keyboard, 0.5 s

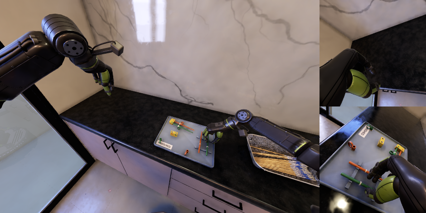R 297 549 369, -7 99 -15, -92 0 40, 18, tips 15 30 125, 24 63 125, 6 63 125, -10 40 66, -22 39 60. L -204 222 389, 0 100 0, 10 0 -100, 9, tips 15 -30 124, 16 -64 125, 6 -44 75, -10 -40 66, -22 -39 60. Base. Camera 605, 0 62 78, 100 0 0

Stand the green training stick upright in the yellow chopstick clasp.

R> f8 x1
